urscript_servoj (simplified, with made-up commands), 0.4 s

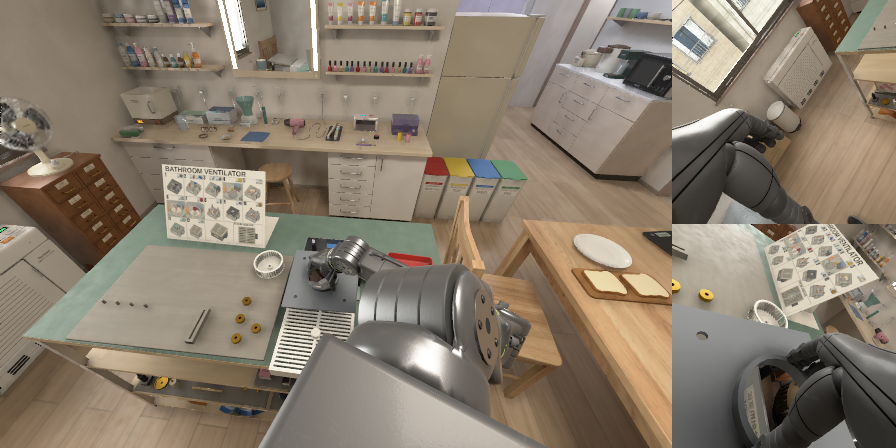R joints -36 32 28 121 29 -58 18, 333 -449 149, 3 -2 -100, 94 -34 3, 81, tips 12 -11 103, 18 89 104, 3 90 105, -11 87 102, -23 84 88. L joints -57 73 75 129 79 -75 23, 383 415 421, 0 0 -100, -100 0 0, 81, tips 13 10 103, 18 -89 104, 3 -90 105, -11 -90 102, -24 -88 86. Torso joints 880. Base. Head -62 42. Camera 90 -74 757, 34 -66 -67, -89 -46 0
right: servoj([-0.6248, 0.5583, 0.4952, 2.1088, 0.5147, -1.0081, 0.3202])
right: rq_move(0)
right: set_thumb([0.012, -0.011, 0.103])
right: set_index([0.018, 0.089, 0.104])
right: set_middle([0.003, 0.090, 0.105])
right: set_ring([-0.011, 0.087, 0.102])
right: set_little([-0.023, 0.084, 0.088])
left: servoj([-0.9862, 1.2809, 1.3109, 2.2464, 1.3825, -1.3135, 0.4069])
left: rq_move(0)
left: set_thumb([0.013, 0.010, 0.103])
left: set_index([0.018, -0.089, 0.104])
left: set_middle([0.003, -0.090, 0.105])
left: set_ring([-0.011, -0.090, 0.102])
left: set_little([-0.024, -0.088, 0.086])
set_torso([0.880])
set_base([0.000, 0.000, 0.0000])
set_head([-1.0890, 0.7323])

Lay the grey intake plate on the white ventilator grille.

right: servoj([-0.6894, 0.3048, 0.2867, 2.2694, 0.1726, -0.9957, 0.3963])
right: rq_move(25)
right: set_thumb([0.011, 0.025, 0.105])
right: set_index([0.017, 0.067, 0.108])
right: set_middle([0.005, 0.075, 0.107])
right: set_ring([-0.011, 0.079, 0.103])
right: set_little([-0.023, 0.085, 0.088])
left: servoj([-0.9862, 1.2805, 1.3105, 2.2464, 1.3827, -1.3125, 0.4066])
set_base([0.000, 0.000, 0.0003])
set_head([-1.0872, 0.7321])
